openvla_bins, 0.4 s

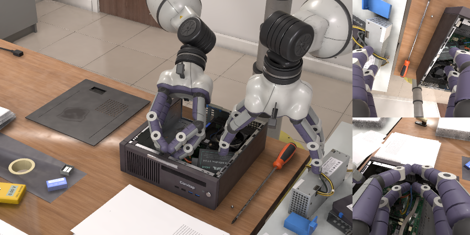R -14 80 1396, -21 91 -35, -97 -15 19, 0, tips 29 -9 235, 29 11 235, -29 13 236, -29 -14 236. L 238 79 1351, 2 74 67, -96 -17 23, 202, tips 29 116 235, 29 -115 234, -29 -116 235, -29 115 235. Camera 930, 2 -84 -55

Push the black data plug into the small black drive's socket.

130 128 128 128 128 128 0 128 128 128 128 128 128 128 128 128 128 128 128 128 128 128 128 128 128 255 128 128 128 128 128 128 128 128 128 128 128 128
